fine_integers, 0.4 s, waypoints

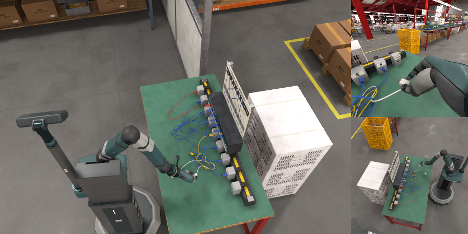R -22 -537 130, 39 -54 -74, -81 -59 0, 6, tips 16 32 124, 15 60 126, 7 45 63. Base. Camera -859 -385 1874, 60 -3 -80, -8 -100 -2
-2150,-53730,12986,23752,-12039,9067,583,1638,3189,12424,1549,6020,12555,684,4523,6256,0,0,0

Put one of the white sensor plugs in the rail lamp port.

-2177,-53806,12978,23760,-12029,9074,0,1723,4027,12207,1659,5124,12293,681,4529,6253,11429,-1168,-2134
